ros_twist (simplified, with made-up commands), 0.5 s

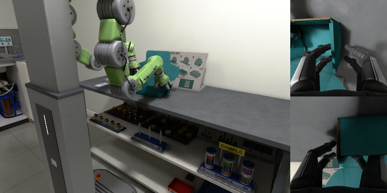R 550 -153 46, 59 4 -81, -6 100 0, 45, tips 18 -13 147, 18 48 146, -18 41 146, -18 -15 147. L 541 87 72, 1 -26 -97, -6 96 -26, 31, tips 19 23 147, 18 -24 147, -18 -23 147, -18 23 147. Base. Camera -468 -758 421, 75 57 -34, 61 -79 0

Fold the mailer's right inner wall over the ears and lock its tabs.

right_twist: {linear: {x: 0.000, y: -0.006, z: -0.005}, angular: {x: 0.00, y: 0.00, z: 0.00}}
right_gripper: {position: 0.037}
right_thumb: {thumb_x: 0.000, thumb_y: 0.012, thumb_z: 0.000}
right_index: {index_x: 0.000, index_y: 0.007, index_z: 0.000}
right_middle: {middle_x: 0.000, middle_y: 0.000, middle_z: 0.000}
right_ring: {ring_x: 0.000, ring_y: 0.016, ring_z: 0.000}
left_twist: {linear: {x: 0.000, y: 0.000, z: 0.000}, angular: {x: 0.00, y: 0.00, z: 0.00}}
left_gripper: {position: 0.029}
left_thumb: {thumb_x: 0.000, thumb_y: 0.000, thumb_z: 0.000}
left_index: {index_x: 0.000, index_y: 0.003, index_z: -0.001}
left_middle: {middle_x: 0.000, middle_y: 0.000, middle_z: 0.000}
left_ring: {ring_x: 0.000, ring_y: 0.000, ring_z: 0.000}
cmd_vel: {linear: {x: 0.000, y: 0.000}, angular: {z: 0.000}}
